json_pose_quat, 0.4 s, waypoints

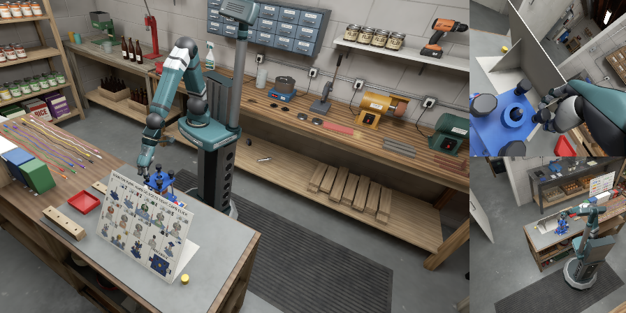R 501 200 237, 4 -8 -100, 87 50 0, 2, tips 1 36 124, 30 60 124, 7 44 70. Base. Camera 857 1003 1008, -60 -52 -61, -70 70 9
{"arm": {"position": [0.501, 0.200, 0.237], "rotation": [0.036, 0.502, 0.864, -0.023], "gripper": 0.002, "thumb": [0.001, 0.036, 0.124], "index": [0.030, 0.060, 0.124], "middle": [0.007, 0.044, 0.070]}, "base": [0.000, 0.000, 0.000]}

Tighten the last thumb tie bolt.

{"arm": {"position": [0.500, 0.200, 0.237], "rotation": [0.036, 0.501, 0.864, -0.023], "gripper": 0.000, "thumb": [0.014, 0.042, 0.122], "index": [0.021, 0.054, 0.122], "middle": [0.007, 0.044, 0.069]}}
